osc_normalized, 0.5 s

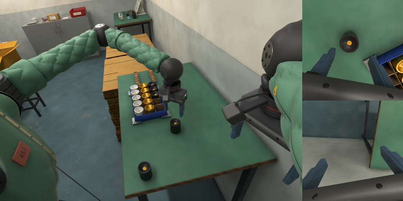R 654 -381 318, 0 0 -100, 0 100 0, 110. L 690 17 118, 0 0 -100, -49 87 0, 68. Base. Camera 395 -490 638, 29 74 -61, 89 -44 -12

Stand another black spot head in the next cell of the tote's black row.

[-0.001, 0.007, 0.003, 0.000, 0.000, 0.000, -1.00, -0.004, -0.064, -0.122, 0.000, 0.000, 0.000, -0.23, 0.000, 0.000, 0.000]
